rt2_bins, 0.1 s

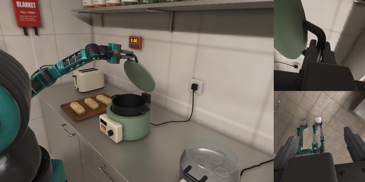R 483 -226 374, 0 0 -100, 0 -100 0, 94. L 519 619 463, 80 59 -15, 11 10 99, 14. Camera 584 -316 628, -2 93 -37, 100 4 2

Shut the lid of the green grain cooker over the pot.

0 128 128 128 128 128 128 0 118 118 118 122 134 129 230
